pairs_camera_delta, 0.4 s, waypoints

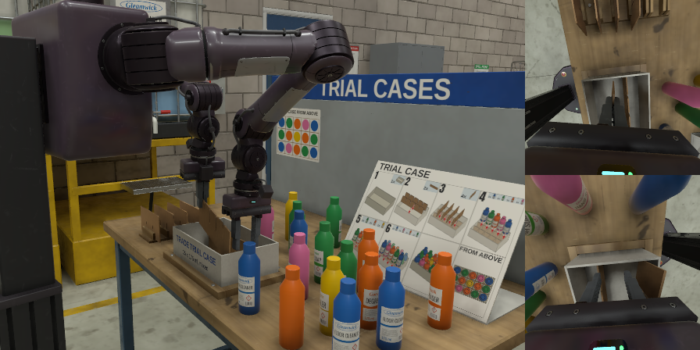R -41 164 1115, -5 98 17, -82 6 -57, 42. L -163 75 1251, -5 95 29, 92 -7 39, 2. Base. Camera 1290, 1 -98 -19

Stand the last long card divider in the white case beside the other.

R: position x=-1 y=+2 z=+0 rotation rx=-0.5 ry=+0.1 rz=+0.2 | L: position x=-4 y=+41 z=+15 rotation rx=-6.2 ry=+0.4 rz=-2.4 grip=-2 | base forward=+0 left=+0 turn_left=+0.0
